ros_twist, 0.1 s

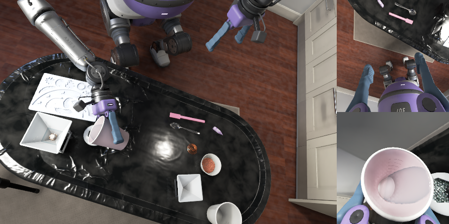R 623 -448 650, 95 -15 -26, -29 -35 -89, 86. L 512 -46 853, 0 0 -100, 0 -100 0, 100. Camera 763 -483 1270, -23 36 -90, 42 87 24

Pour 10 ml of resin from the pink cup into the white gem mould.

right_twist: {linear: {x: 0.000, y: 0.000, z: 0.000}, angular: {x: 0.00, y: 0.00, z: 0.00}}
right_gripper: {position: 0.085}
left_twist: {linear: {x: 0.000, y: 0.000, z: 0.000}, angular: {x: 0.00, y: 0.00, z: 0.00}}
left_gripper: {position: 0.100}
